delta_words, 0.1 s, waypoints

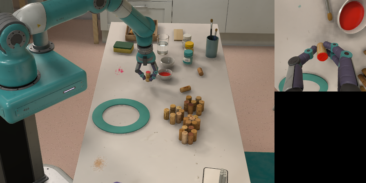R 35 962 1543, 7 99 8, 99 -6 -11, 12, tips 0 -13 122, 10 13 123, -10 13 123. Camera 1000, 0 56 83, 100 1 0

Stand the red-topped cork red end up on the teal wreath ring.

R left 18 up 22 near 21 tipaway 0 close 12t500506498i500495498m500495499
